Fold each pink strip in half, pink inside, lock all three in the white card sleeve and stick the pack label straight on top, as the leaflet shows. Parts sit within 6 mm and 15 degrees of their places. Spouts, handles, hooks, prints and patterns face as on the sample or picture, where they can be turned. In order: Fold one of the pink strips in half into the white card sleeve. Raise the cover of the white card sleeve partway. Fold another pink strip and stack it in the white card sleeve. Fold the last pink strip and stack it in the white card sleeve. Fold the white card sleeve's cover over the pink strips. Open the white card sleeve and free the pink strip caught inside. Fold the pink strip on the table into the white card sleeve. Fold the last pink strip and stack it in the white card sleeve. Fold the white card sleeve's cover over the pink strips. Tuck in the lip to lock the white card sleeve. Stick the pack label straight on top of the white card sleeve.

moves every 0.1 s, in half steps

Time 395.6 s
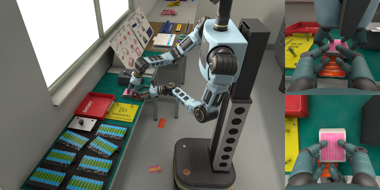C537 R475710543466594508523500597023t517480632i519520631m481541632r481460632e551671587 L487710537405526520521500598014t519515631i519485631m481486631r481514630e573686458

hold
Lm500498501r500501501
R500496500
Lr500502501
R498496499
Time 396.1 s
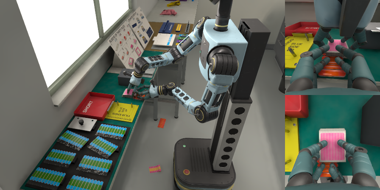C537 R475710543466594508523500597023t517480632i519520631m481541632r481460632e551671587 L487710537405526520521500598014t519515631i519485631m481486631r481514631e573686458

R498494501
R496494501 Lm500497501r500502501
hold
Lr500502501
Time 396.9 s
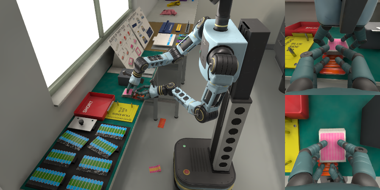C537 R474710543466594508523500597024t517480632i519520631m481541632r481460632e550670587 L486710537405526520521500598014t519515631i519485631m481485631r481515631e573686458

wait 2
Lr500503501
R502494499
R504494499 Lm500499500
R504494499
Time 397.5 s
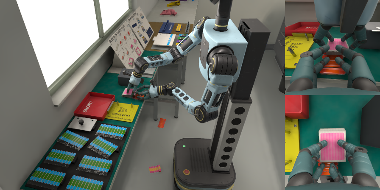C537 R474710543466594508523500597024t517480632i519520631m481541632r481460632e550670587 L486710537405526520521500598014t519515631i519485631m481485631r481515631e573686458

R504494499
R505494497
R507494498
hold
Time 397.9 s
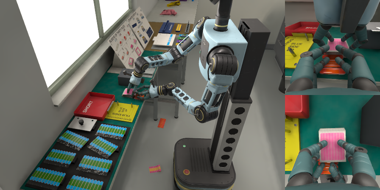C537 R475709543466594508523500597024t517480632i519520631m481541632r481460632e551671587 L486710537405526520521500598014t519515631i519485631m481484631r481515631e573686458

hold
hold
L500506500
L500508500
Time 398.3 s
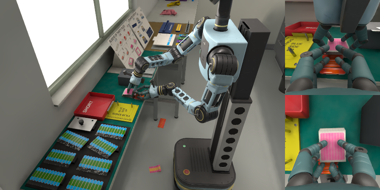C537 R475709543466594508523500597024t517480632i519520631m481541632r481460632e551671587 L486710537406526520521500598014t519515631i519485631m481484631r481515631e573686458

L500510500
L501512498m500500501
Lr500504501
hold
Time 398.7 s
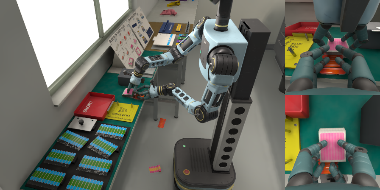C537 R475709543466594508523500597024t517480632i519520631m481541632r481460632e551671587 L487710537405525520521500598014t519515631i519485631m481485631r481515631e573686458

L500512500m500501500
Lm500499500
Lm500499500
hold
R502496499
R502494499 Lm500501500
R502492499
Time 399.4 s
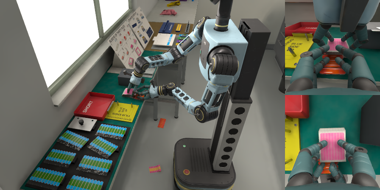C537 R475709543466594508523500597024t517480632i519520631m481542632r481460632e551671587 L486710537405525520521500598014t519515631i519485631m481484631r481515631e573686459

R504492499
R504492499
hold
Rt503500499
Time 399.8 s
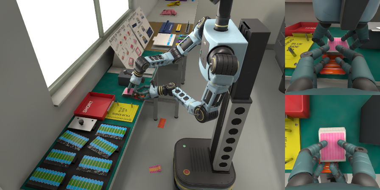C537 R475708543466594508523500597023t517480632i519520631m481542632r481460632e551671588 L487710537405525520521500598014t519515631i519485631m481485631r481515631e573686459

R500496500t504500499
Rt505500498
Rt502500499
Rt499500500i500500499
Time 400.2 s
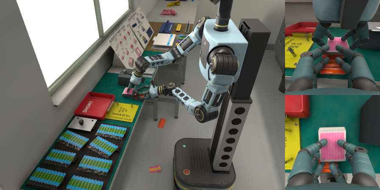C537 R475708543466594509523500597023t522480630i519520631m481542632r481460632e551671587 L487710537405525520521500598014t519515631i519485631m481485631r481515631e573686459

Rt497500501
Lr500504502
R502496501
R502494499t499500501i500500501
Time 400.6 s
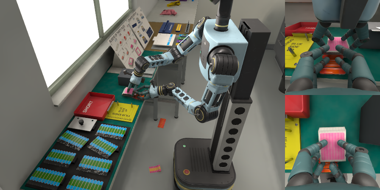C537 R475708543466594508523500597023t519481631i519520630m481542632r481460632e551671587 L487710537405525520521500598014t519515631i519485631m481485631r481515631e573686459

Rt498500501
R502494499t498499501
R504494499
hold
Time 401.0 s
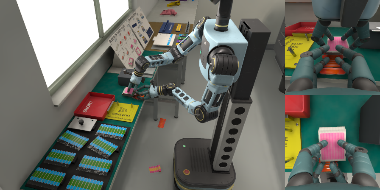C537 R476708543466594508523500597023t518481631i519520631m481542632r481460632e551671587 L487710537405525520521500598014t519515631i519485631m481484631r481515631e573686458

Rt500498500 Lm500502500
hold
hold
hold
R500496500t501500500
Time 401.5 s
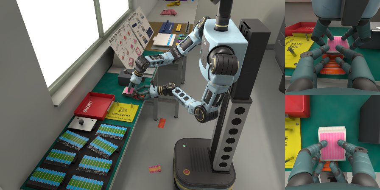C537 R476707543466594508523500597023t518480631i519520631m481542632r481460632e551671588 L487710537405525520521500598014t519515631i519485631m481485631r481515631e573686458

R500494500t502500500
Rt503500500i500500499 Lm500502499
R500494500
hold
